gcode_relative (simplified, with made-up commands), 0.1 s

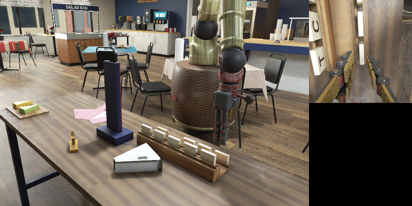R 246 517 117, 0 -2 -100, -90 -43 1, 26. Base. Camera 759 1164 511, -34 -88 -32, -94 35 1

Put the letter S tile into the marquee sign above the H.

G91 G1 X-0.2 Y0.4 Z-5.3
